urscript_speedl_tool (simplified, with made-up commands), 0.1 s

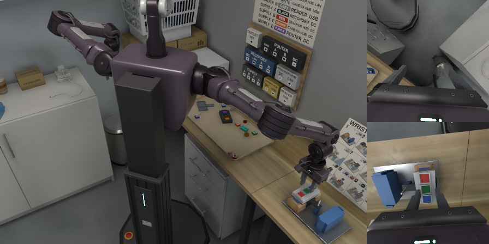R 508 1004 849, 1 100 0, -51 0 86, 37. L -380 888 1531, 0 100 0, -94 0 33, 110. Base. Camera 1864, 0 62 79, 100 1 0

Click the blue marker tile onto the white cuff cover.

right: speedl(in_tool([-0.039, 0.183, -0.028, 0.00, 0.00, -0.26]), a=5)
right: rq_move(171)
left: speedl(in_tool([0.000, 0.000, 0.000, 0.00, 0.00, 0.00]), a=5)
left: rq_move(0)
set_base([0.000, 0.000, 0.00])
